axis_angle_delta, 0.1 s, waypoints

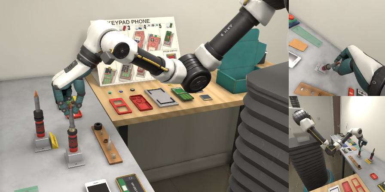R 542 -382 167, 0 0 -100, 98 -22 0, 2, tips 15 33 124, 16 56 126, 7 44 67, -10 42 60, -22 40 54. Base. Camera 830 370 583, -53 -74 -42, -82 57 3

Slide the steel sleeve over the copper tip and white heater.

position: 0.0 0.0 0.0; rotation: -0.50 -0.04 -0.87 0.5; gripper: 0.6; thumb: 0.0 -0.4 0.0; index: 0.0 0.3 0.0; middle: 0.0 0.0 0.0; ring: 0.0 0.0 0.0; little: 0.0 0.0 0.0
base: 0.0 0.0 0.0
